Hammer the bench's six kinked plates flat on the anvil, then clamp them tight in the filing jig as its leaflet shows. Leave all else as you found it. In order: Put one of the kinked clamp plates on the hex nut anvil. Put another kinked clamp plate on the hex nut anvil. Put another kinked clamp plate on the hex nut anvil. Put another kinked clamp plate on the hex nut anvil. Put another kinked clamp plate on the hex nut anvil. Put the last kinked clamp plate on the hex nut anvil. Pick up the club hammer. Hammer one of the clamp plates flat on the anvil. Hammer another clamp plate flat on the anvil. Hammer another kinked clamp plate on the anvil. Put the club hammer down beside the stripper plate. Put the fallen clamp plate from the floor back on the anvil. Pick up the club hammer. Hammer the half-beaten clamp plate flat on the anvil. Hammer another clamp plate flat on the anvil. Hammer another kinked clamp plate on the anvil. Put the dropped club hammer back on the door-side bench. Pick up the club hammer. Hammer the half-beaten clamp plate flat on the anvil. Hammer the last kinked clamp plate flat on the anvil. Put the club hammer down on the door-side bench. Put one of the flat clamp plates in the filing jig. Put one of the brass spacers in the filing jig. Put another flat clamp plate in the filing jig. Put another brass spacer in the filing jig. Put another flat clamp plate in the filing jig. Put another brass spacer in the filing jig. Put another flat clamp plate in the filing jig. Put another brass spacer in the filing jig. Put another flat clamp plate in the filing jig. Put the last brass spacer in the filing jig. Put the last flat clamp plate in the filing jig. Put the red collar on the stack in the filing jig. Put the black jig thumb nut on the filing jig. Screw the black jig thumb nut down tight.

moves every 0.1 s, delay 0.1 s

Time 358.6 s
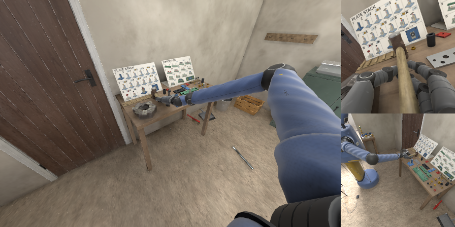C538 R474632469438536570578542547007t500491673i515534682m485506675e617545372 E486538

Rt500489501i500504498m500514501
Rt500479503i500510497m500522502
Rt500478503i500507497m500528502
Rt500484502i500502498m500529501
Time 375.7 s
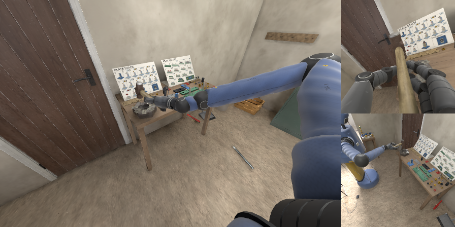C538 R466593405425525561565545561005t500490672i515528680m485508675e635529359 E486538

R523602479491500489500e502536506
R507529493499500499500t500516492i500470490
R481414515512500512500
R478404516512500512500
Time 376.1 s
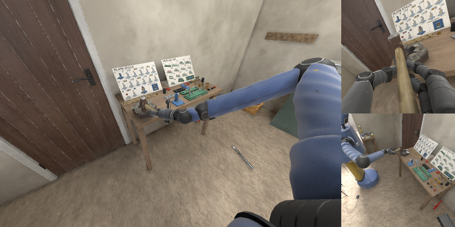C538 R468603403427531561567545559005t500492672i515530681m485510675e635533359 E486538

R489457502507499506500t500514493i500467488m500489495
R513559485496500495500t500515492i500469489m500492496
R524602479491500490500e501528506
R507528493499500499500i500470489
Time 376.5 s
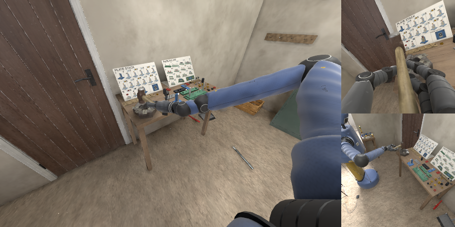C538 R471616400428537559569544557005t500491673i515528680m485508675e635537360 E486538

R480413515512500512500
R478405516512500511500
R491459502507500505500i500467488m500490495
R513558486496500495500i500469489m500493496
